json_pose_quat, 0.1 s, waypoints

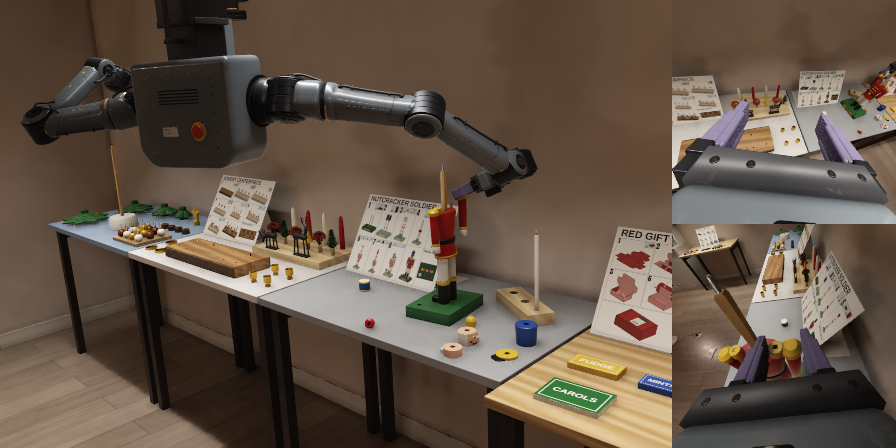R 461 -541 1141, 18 89 -43, 98 -20 0, 45. L 385 452 1428, 69 -55 -48, -62 -78 0, 94. Base. Camera -1369 -1187 1532, 84 49 -23, 49 -87 -7
{"right": {"position": [0.461, -0.541, 1.141], "rotation": [0.338, -0.653, -0.536, -0.415], "gripper": 0.045}, "left": {"position": [0.385, 0.452, 1.428], "rotation": [0.168, 0.812, -0.283, 0.481], "gripper": 0.094}, "base": [0.000, 0.000, 0.000]}

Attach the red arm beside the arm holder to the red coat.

{"right": {"position": [0.466, -0.517, 1.134], "rotation": [0.337, -0.654, -0.532, -0.418], "gripper": 0.035}, "left": {"position": [0.385, 0.452, 1.427], "rotation": [0.169, 0.814, -0.281, 0.480]}}
